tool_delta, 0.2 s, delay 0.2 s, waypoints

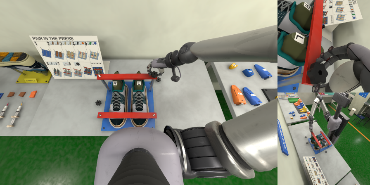R 85 415 294, 0 100 1, -88 -1 47, 32, tips 3 17 103, 23 60 105, 5 63 105, -9 36 47. Base. Head 0 66. Camera 1442, 0 91 41, 100 0 0

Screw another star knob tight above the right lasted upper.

R500500490500500500529t509486501i498515500m500513500r500498508 B500500500 E505497
